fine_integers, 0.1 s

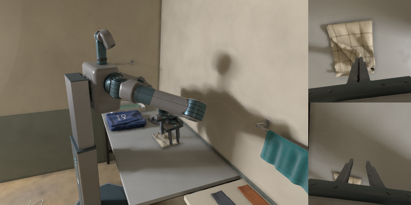R 438 -300 132, 14 -1 -99, -99 10 -14, 44. L 515 -32 59, 0 -1 -100, -100 10 0, 3. Base. Camera -331 -1260 900, 49 79 -36, 85 -52 2
43824,-30026,13228,-20405,22595,-1540,4436,51477,-3226,5879,21062,-23196,183,251,0,0,0

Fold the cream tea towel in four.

43834,-30010,13228,-20406,22592,-1541,4436,52154,-2922,6483,22302,-21796,466,0,3,13,3
